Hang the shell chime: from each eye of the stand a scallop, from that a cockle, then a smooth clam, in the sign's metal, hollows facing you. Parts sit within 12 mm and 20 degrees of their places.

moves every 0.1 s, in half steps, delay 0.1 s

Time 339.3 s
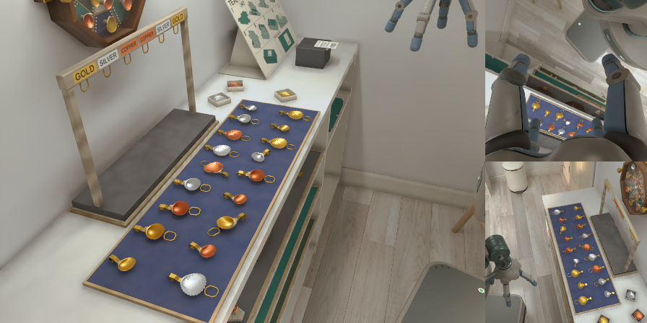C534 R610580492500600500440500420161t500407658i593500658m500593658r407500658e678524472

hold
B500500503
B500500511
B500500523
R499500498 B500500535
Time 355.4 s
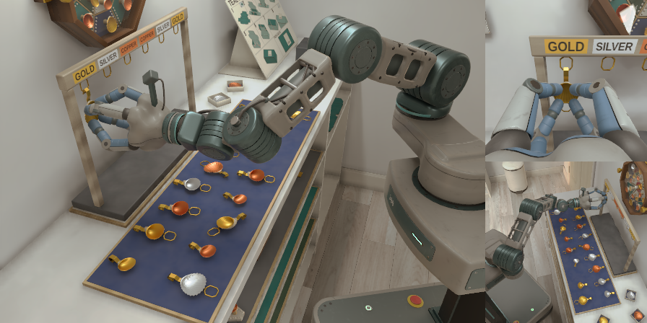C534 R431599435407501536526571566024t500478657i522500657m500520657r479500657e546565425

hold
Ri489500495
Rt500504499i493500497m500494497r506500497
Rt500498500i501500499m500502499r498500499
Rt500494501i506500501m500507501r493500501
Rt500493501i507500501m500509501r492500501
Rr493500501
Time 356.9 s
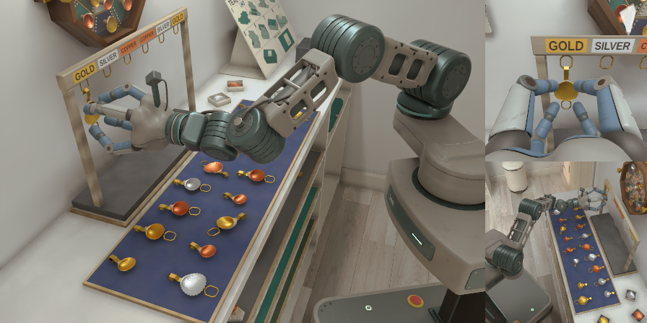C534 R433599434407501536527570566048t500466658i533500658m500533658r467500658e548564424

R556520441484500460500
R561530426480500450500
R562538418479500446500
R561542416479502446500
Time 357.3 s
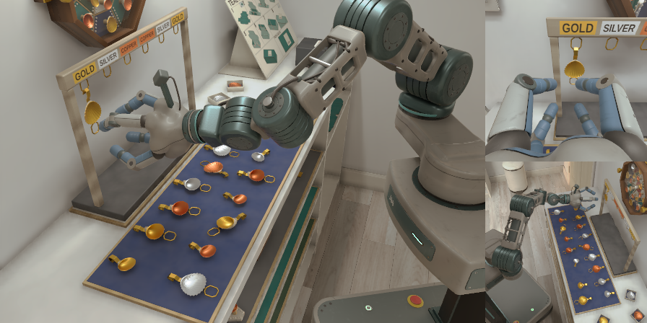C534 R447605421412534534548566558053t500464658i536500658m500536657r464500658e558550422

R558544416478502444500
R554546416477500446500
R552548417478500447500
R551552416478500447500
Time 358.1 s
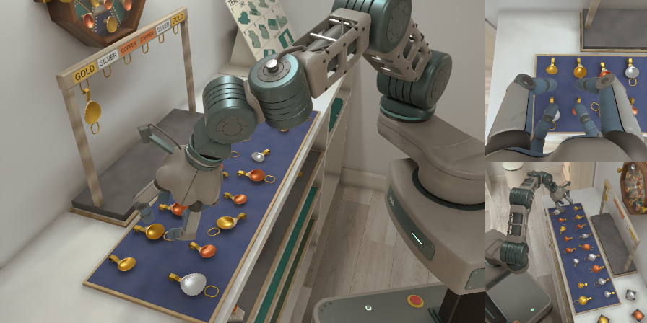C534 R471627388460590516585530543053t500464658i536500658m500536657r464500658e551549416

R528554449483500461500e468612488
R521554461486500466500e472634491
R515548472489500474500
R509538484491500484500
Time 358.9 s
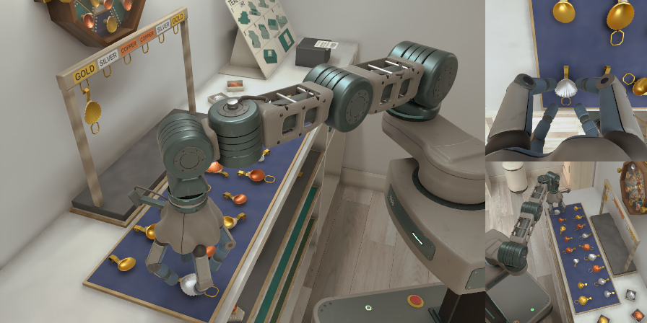C534 R479644375495600502591503540053t500464658i536500658m500536657r464500658e541582412

R500500500
hold
hold
R500510500t500505500i494500500m500495500r505500500
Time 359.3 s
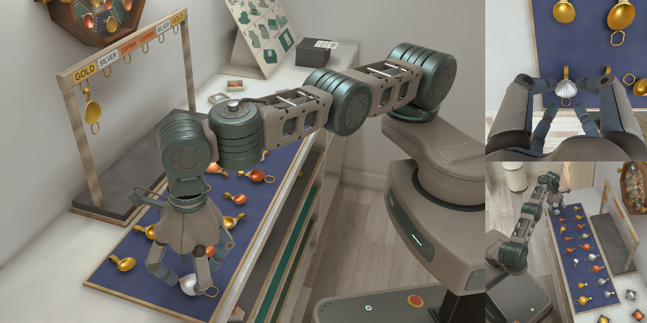C534 R479644375495600502591504540053t500464658i536500658m500536657r464500658e541583412

R501520502
R501524502t500505500m500495500r505500500e503528498
R502522499t500505500i495500500m500495500r505500500e501528494
R502518499t500502499i496500499m500497499r503500499
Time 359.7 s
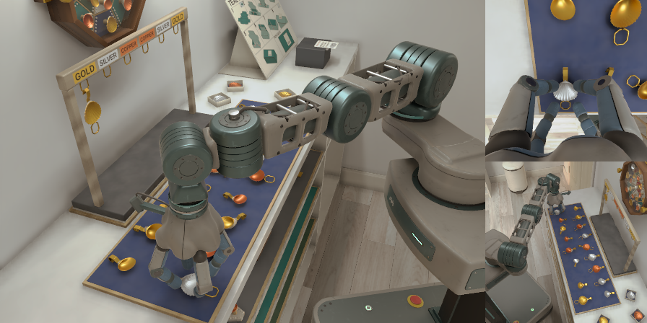C534 R479648375495600502592504540043t500469658i531500658m500531657r469500657e542586412

R500512500t500505498i491500497m500492497r508500497
Rt500501499i497500499m500498499r502500499
R500502500t500504499i494500498m500494498r506500498
Rt500505499i494500498m500494498r506500498
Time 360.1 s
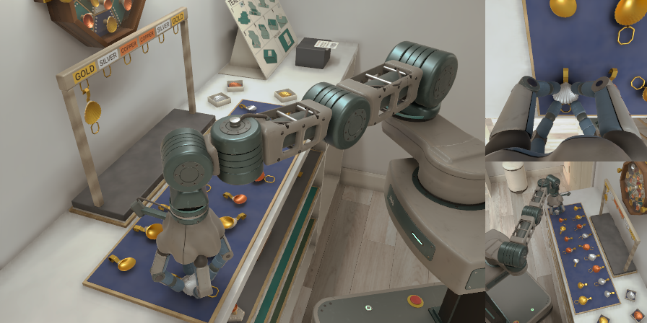C534 R479650375495600502591504540034t500473656i525500656m500526656r474500656e542589412

Ri492500497m500493498r507500498
Rt500505499i493500497m500494498r507500498
Rt500503499i494500498m500494498
Rm500495498
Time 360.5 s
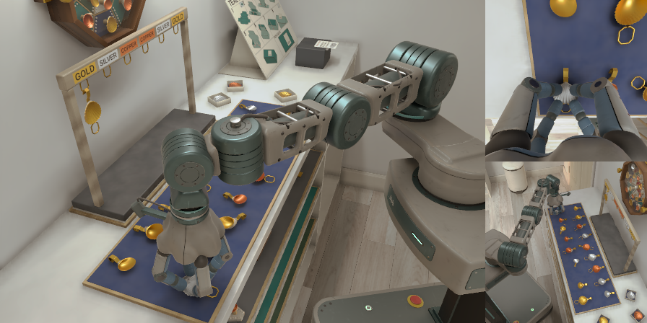C534 R479650375495600502591504540025t500477655i522500655m500521655r478500655e542589412

Ri494500498r506500497
hold
hold
R500498500
R500494500
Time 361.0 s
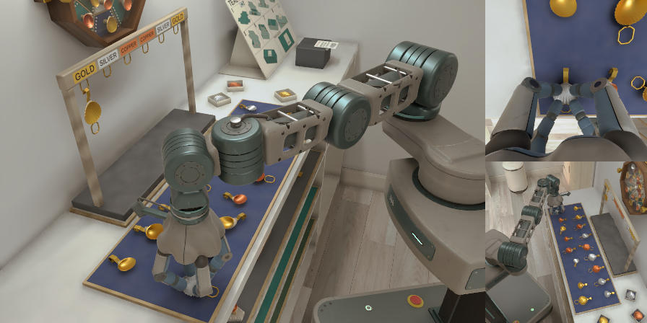C534 R479650375495600502591504540025t500477655i521500655m500521655r478500655e542589412

R500482503t500501499i496500498m500497498r504500498
R497468507t500501500i498500499m500499499r502500499
R494448519503500508500
R488432535507500517500e524422503
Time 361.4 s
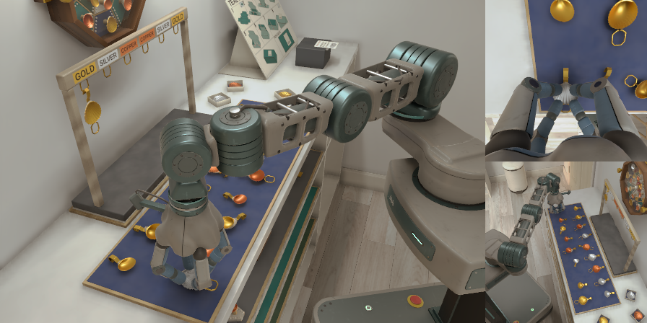C534 R479643376493600503591505540025t500477655i522500655m500521655r478500655e543582412

R481420560513500532500i497500499e541412506
R473418580520500542500i496500498m500497499r504500498
R470422594523500550500t500502499i494500498m500496499r505500498
R469430595521500551500i494500497m500495498
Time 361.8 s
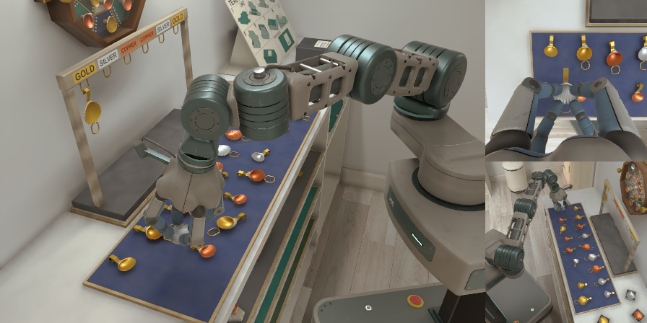C534 R472626392465593513587526542025t500477656i522500655m500521655r478500655e554567416

R469444585520500547500e566466522
R473456573517500539500t500503499r506500498e550442526
R474464567516500537500e539432529
R470462579518500543500e532440529
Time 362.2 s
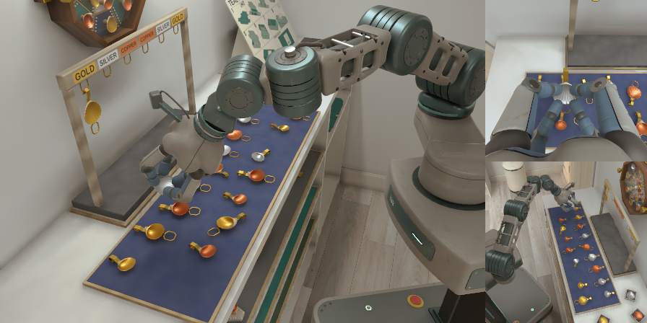C534 R466617407442578523577544546025t500477656i522500655m500521655r478500655e564560420

R464456591521500551500e529456528
R458456600522500556500e517474527
R456460604522500556500e497488527
R450464603523500557500e477508523
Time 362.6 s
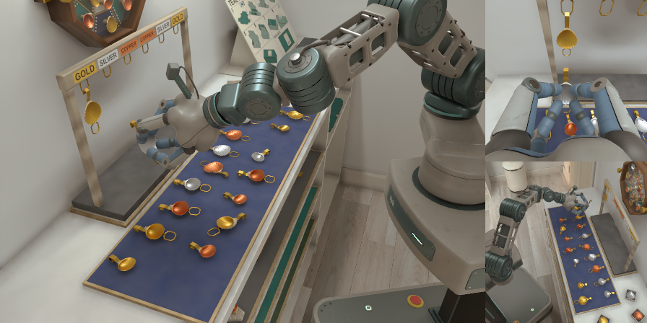C534 R457607427418548532557562553025t500478656i522500655m500521655r478500655e569550427

R448466600523500557500
R454474581522500548500
R462482561516500537500
R470490541511500526500
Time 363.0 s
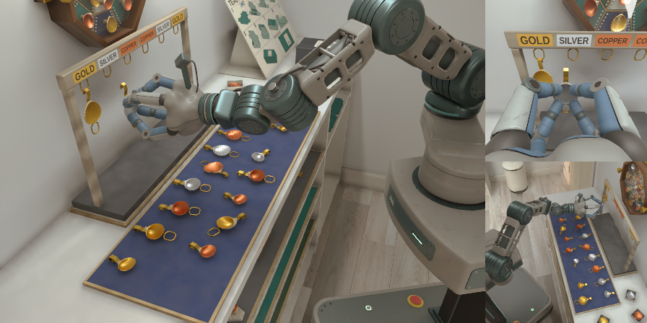C534 R446599447407508536531570564025t500478656i522500655m500521655r478500655e561557432

R478496525506500515500
R488498511t500501499i496500498m500497499r504500498
R495498503i498500499m500499500r502500499
hold
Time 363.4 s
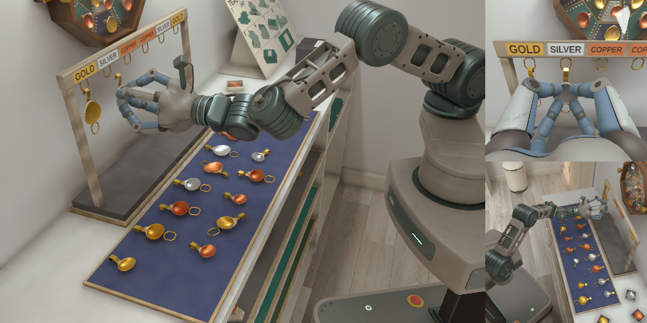C534 R443598450407500537526570566025t500477655i522500655m500521655r478500655e559561433

Rt500501500
hold
hold
R492492503
R485484506502498499500
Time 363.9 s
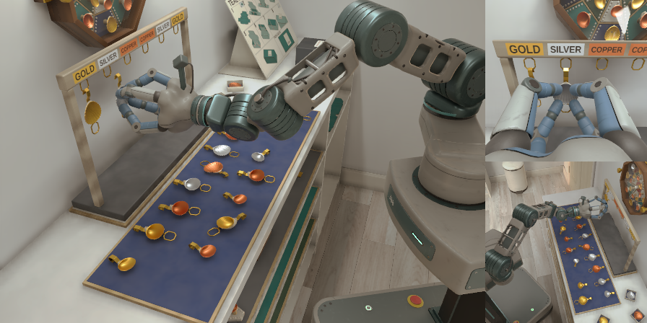C534 R443598450407500537526570566025t500477655i522500655m500521655r478500655e558561433

R481486508
R483494507
R483500507
R486504505
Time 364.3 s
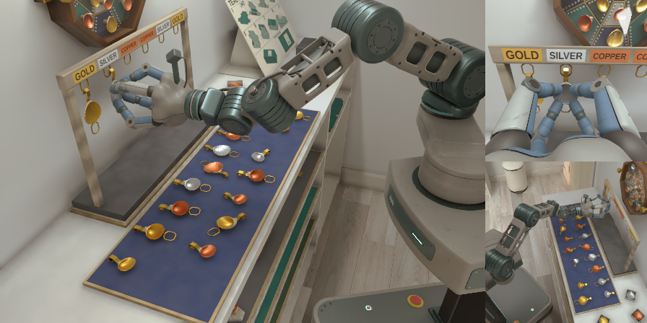C534 R439596452407501536526570567025t500477655i522500655m500521655r478500655e556560435

R493508505
R498512501
R500514500
R500512500
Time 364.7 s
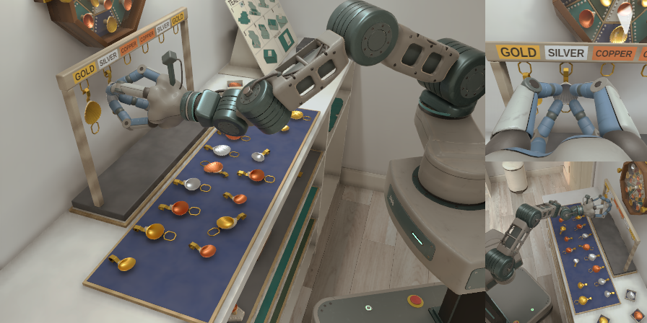C534 R437598452407501536526570567025t500477655i522500655m500521655r478500655e555562435

R500508500
hold
hold
hold
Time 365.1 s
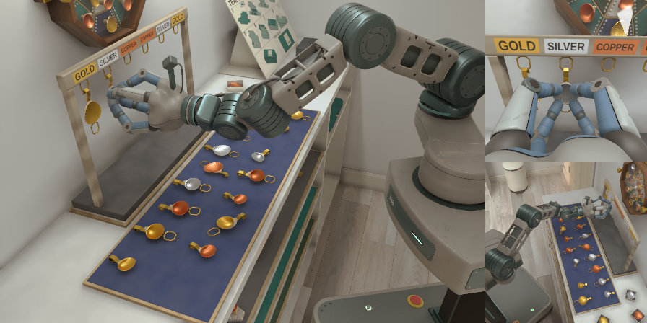C534 R437599453407501536526570567025t500477655i522500655m500521655r478500655e554562435

Rt500499500m500500499r501500499
Rt500497501i502500501m500503501r498500501
Rt500495502i505500502m500506502r495500502
Rt500495502i507500502m500507503r494500502
Rt500496501
Ri503500501m500503501
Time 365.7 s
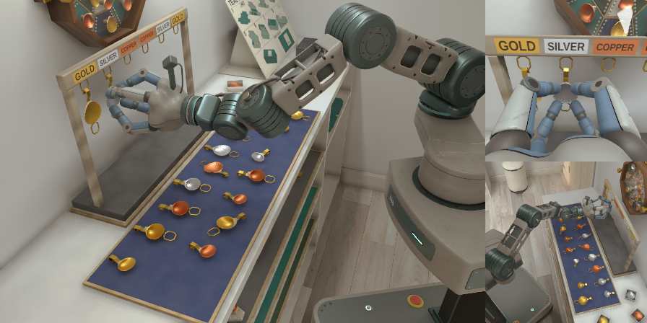C534 R437599453407501536526570567033t500473657i525500656m500526656r475500657e554562435

Rt500499500
Rt500496500i504500500m500504500r495500500
R509500496t500493500i508500500m500508500r492500500
R519500492502500499500i507500500m500507500
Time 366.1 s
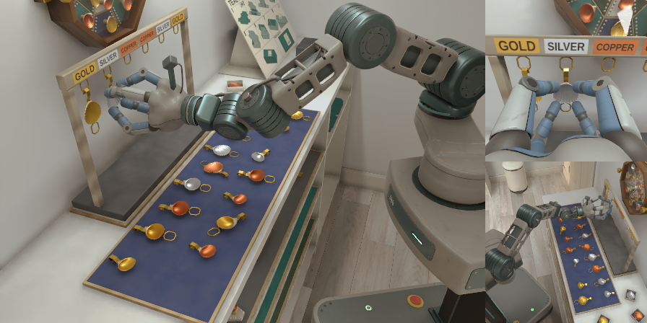C534 R437599453407501536526570567039t500471657i529500657m500529658r471500657e554562435

R530502491513500484500
R541506496528498463500
R549514500543492443500
R552524508554484428500
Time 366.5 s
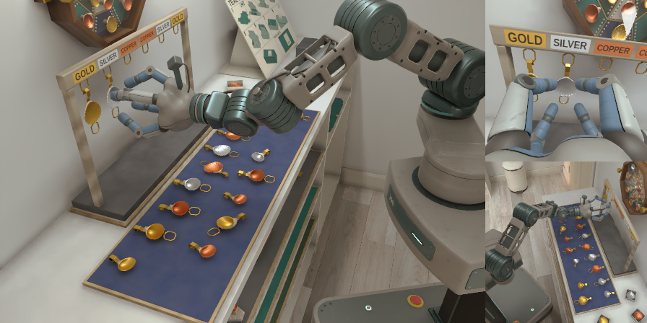C534 R443600451407509536534559574052t500464657i536500657m500536658r465500657e559556435

R551532513559476420500e544428535
R552534515556468419500e538442537
R550536516552458420500e530454540
R546538517548450422500
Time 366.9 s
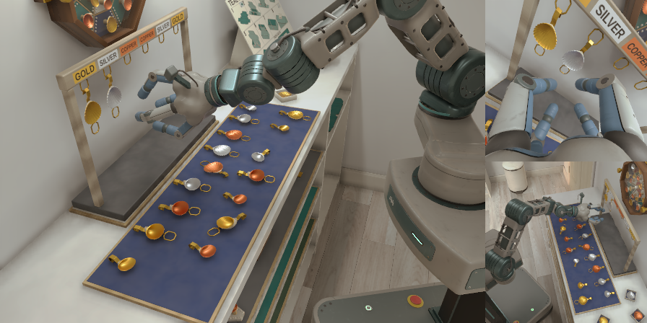C534 R455607453416543532537502593053t500464657i536500657m500536658r464500657e568542441

R545540520545444425500
R544542521539438426500
R542546522531432429500
R540546523526426433500
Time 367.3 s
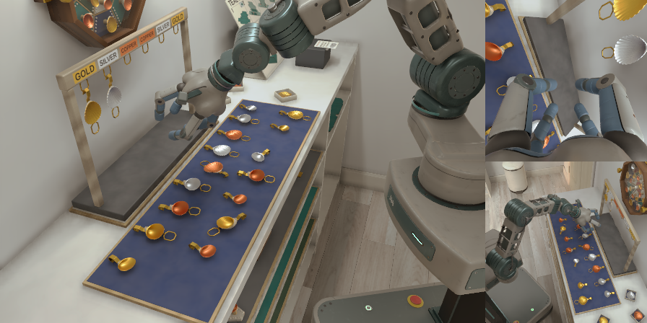C534 R467618458441578521479459589053t500464657i536500657m500536658r464500657e568535450

R539550521521422436500
R537554521514418439500
R535560522504416443500e438534534
R533562523498416445500e432544533
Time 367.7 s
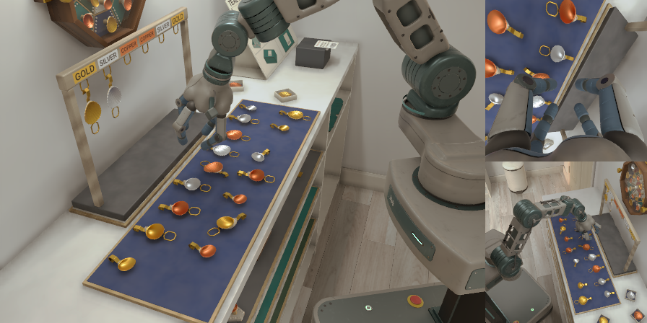C534 R475628461468594510425468558053t500464657i536500657m500536658r464500657e561537454

R525558519494426456500e433550530
R515550511490442468500
R510538508493464480500
R505528504496482491500
